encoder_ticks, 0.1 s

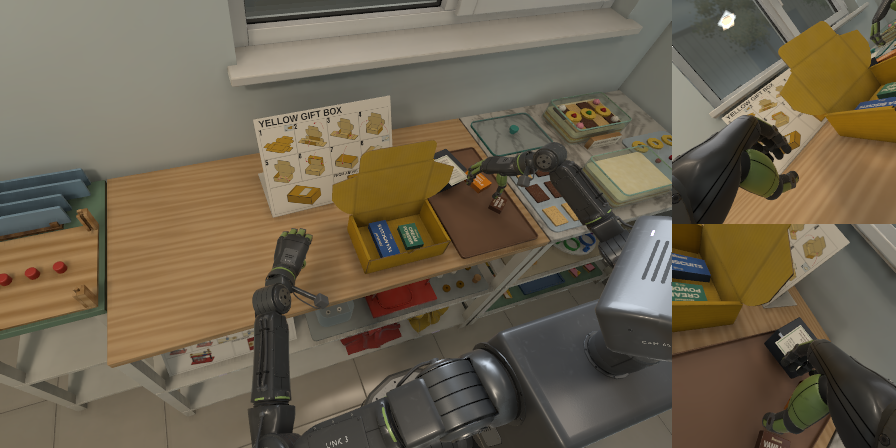R joints 46 42 -32 85 63 -73 -13, 576 -272 105, 1 0 -100, 83 56 0, 71, tips 15 4 124, 21 90 125, 4 90 125, -12 90 122, -27 92 108. L joints -3 58 0 106 95 -29 -39, 501 322 117, 49 -30 -82, -70 42 -58, 25, tips 15 -27 125, 22 -67 125, 4 -67 126, -13 -67 121, -27 -70 109. Torso joints 392. Base. Camera -2 466 980, 53 -24 -82, -31 -95 7
2576,2529,1687,3016,2769,1222,1896,71,15,4,124,21,90,125,4,90,125,-12,90,122,-27,92,108,2009,2707,2051,3253,3129,1719,1607,25,15,-27,125,22,-67,125,4,-67,126,-13,-67,121,-27,-70,109,392,0,0,2048

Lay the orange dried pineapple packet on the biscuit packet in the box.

2634,2493,1682,2885,2726,1242,1901,71,15,4,124,21,90,125,4,90,125,-12,90,122,-27,92,109,2008,2707,2052,3254,3130,1719,1607,25,15,-27,125,22,-67,125,4,-67,126,-13,-67,121,-27,-70,109,392,0,0,2048
